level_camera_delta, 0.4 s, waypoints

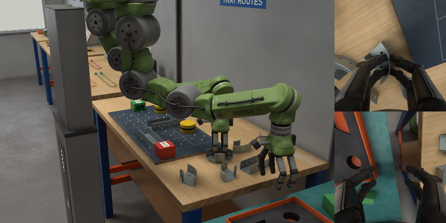R 324 565 967, 0 100 0, -29 0 96, 69, tips 18 -43 146, 18 43 146, -18 43 146, -18 -43 147. L 194 621 1280, 0 100 0, 3 0 100, 0, tips 18 5 146, 18 -8 146, -18 -11 145, -18 3 144. Base. Camera 1475, -1 34 94, 100 2 0

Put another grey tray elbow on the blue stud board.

R500500500500500500501t500499500i500500500m500500500r500500500 L500445500t500482489i500530482m500525487r500476485 B500500500
